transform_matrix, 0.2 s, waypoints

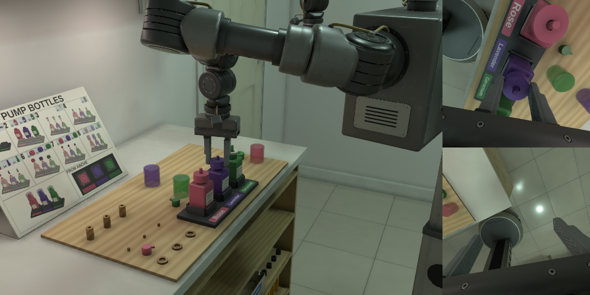R 489 -311 299, 0 0 -100, 0 -100 0, 110. L 437 251 128, 0 0 -100, 90 43 0, 38. Base. Camera -285 1118 595, 59 -72 -36, -77 -63 0
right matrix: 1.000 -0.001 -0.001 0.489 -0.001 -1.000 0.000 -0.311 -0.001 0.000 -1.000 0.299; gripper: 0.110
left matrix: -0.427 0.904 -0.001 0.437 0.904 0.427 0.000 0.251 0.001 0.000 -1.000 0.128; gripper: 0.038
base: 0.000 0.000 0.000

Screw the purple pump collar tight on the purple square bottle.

right matrix: 1.000 -0.001 -0.001 0.488 -0.001 -1.000 0.000 -0.312 -0.001 0.000 -1.000 0.298
left matrix: 0.537 0.844 0.000 0.436 0.844 -0.537 0.001 0.250 0.001 0.000 -1.000 0.127; gripper: 0.028
